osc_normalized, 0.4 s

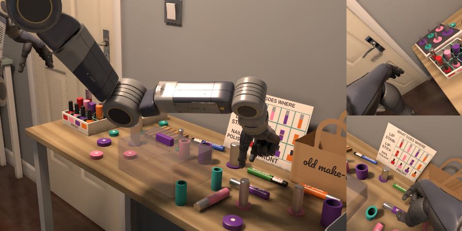R 473 -493 92, -1 21 -98, 100 4 0, 16, tips 15 25 124, 15 69 126, 6 43 74, -10 40 66, -22 39 60. L 382 377 192, 0 0 -100, -100 0 0, 96, tips 15 12 123, 21 -106 124, 4 -106 125, -13 -107 122, -28 -104 102. Base. Camera -341 -1016 539, 68 65 -33, 70 -72 2

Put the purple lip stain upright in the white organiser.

[-0.002, -0.015, -0.064, 0.000, 0.000, 0.000, 0.66, 0.000, 0.000, 0.000, 0.000, 0.000, 0.000, 0.000, 0.000, 0.000, 0.000, 0.000, 0.000, 0.000, 0.000, 0.000, 0.000, 0.000, 0.000, 0.000, 0.000, 0.000, -1.00, 0.000, 0.000, 0.000, 0.000, 0.000, 0.000, 0.000, 0.000, 0.000, 0.000, 0.000, 0.000, 0.000, 0.000, 0.000, 0.000, 0.000, 0.000]
